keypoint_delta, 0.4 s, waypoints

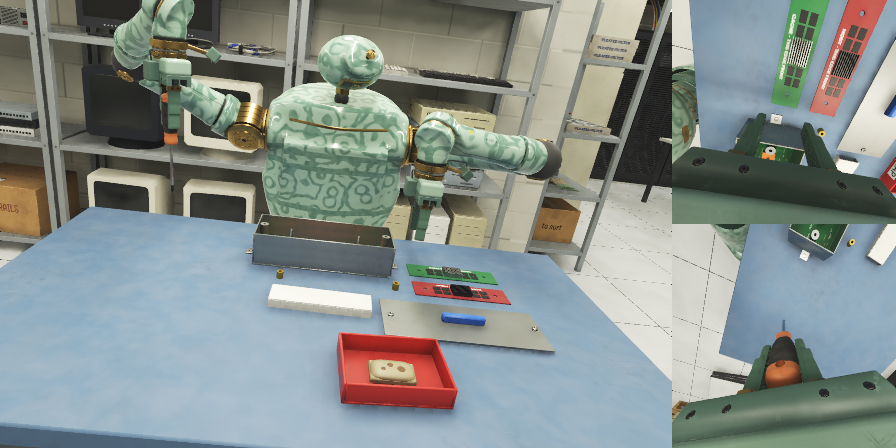R -313 188 947, 0 100 -1, 60 -1 -80, 31. L 223 363 946, -1 100 0, 0 0 -100, 50. Base. Camera 463, 4 36 93, 99 -12 0

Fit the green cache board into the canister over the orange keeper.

R500500500519499475482500525 L593508497502500500501500500 B500500500
